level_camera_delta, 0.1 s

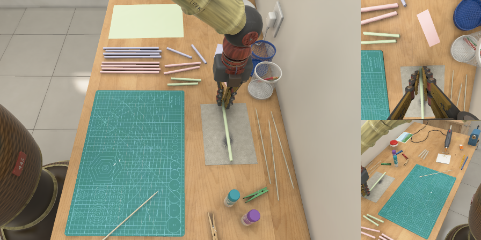R 133 628 432, 0 100 0, 100 0 4, 9. Camera 1421, 0 87 50, 100 0 0

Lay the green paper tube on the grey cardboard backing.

R504511500500500500499
